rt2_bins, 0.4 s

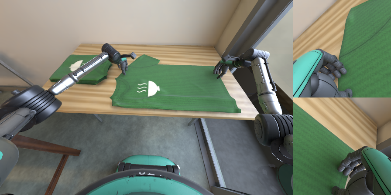R 667 -435 818, -1 0 -100, 100 0 -1, 32, tips 15 23 124, 21 70 125, 4 70 125, -13 70 122, -28 73 109. L 677 183 818, 0 1 -100, -100 -1 0, 32, tips 15 -23 124, 21 -70 125, 4 -70 126, -12 -70 122, -27 -72 110. Base. Head 3 46. Camera 145 4 1260, 58 4 -81, 5 -100 -1

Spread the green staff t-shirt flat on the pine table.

0 128 128 124 128 128 128 172 128 128 128 128 128 128 128 128 128 128 128 128 128 128 128 128 127 125 128 128 128 172 128 128 128 128 128 128 129 128 128 128 128 128 128 128 128 128 128 128 128 128
